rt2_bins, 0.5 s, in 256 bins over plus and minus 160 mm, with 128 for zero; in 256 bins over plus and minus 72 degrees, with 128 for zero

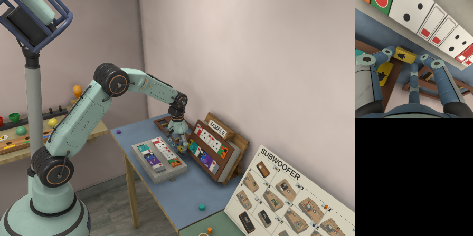R 512 150 854, 2 1 -100, -13 99 1, 32, tips 0 -50 147, 8 6 147, -9 7 147. Base. Camera 60 -991 1735, 31 80 -51, 93 -38 -2

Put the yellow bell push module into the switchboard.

0 87 146 191 127 129 169 225 128 128 128 128 128 128 128 128 128 128 128 128
